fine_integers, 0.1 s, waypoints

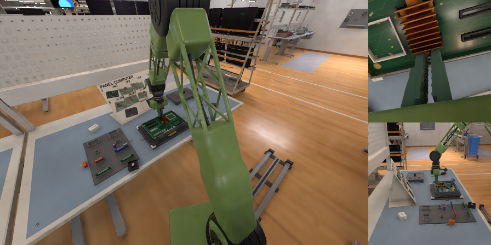R 739 235 59, -3 2 -100, -51 86 3, 8. Base. Camera 23 181 618, 74 -12 -66, -16 -99 0
73850,23521,5852,8200,-30032,-380,758,0,0,0

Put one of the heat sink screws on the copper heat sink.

73863,23574,5023,8187,-29963,-227,0,2,-5,0
